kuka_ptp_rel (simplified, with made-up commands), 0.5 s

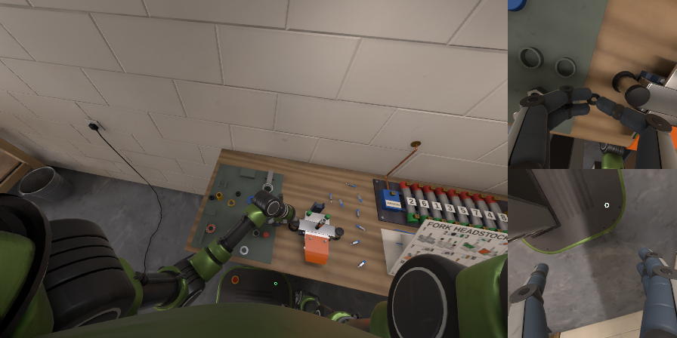R joints 21 -15 32 -3 -51 -1, 32 -206 538, 8 -3 -100, 95 -29 9, 126, tips 0 -75 146, 12 74 147, -12 74 147. L joints -41 -3 101 30 -69 132, 361 -91 889, 0 -2 -100, 8 -100 2, 6, tips 0 13 129, 12 -10 131, -12 -10 130. Torso joints 735. Base. Camera 100 5 1727, 53 4 -84, 8 -100 0

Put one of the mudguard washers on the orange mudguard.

R: PTP_REL {A1 -0.05, A2 -0.01, A3 0.01, A4 0.03, A5 0.01, A6 0.02}
L: PTP_REL {A1 -12.15, A2 8.07, A3 -5.36, A4 -2.01, A5 0.59, A6 4.85}
L: GRIP(0.0)
